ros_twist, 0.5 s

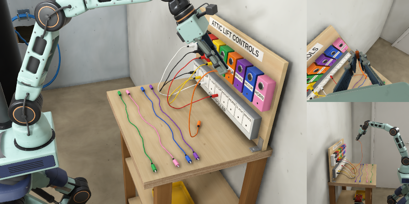R 635 -271 373, 50 -37 -78, -60 -80 0, 13. Base. Camera 159 -1032 823, 27 79 -55, 95 -32 0

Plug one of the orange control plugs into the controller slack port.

twist: {linear: {x: -0.031, y: 0.098, z: -0.202}, angular: {x: 0.00, y: 0.01, z: 0.59}}
gripper: {position: 0.000}
cmd_vel: {linear: {x: 0.000, y: 0.000}, angular: {z: 0.000}}
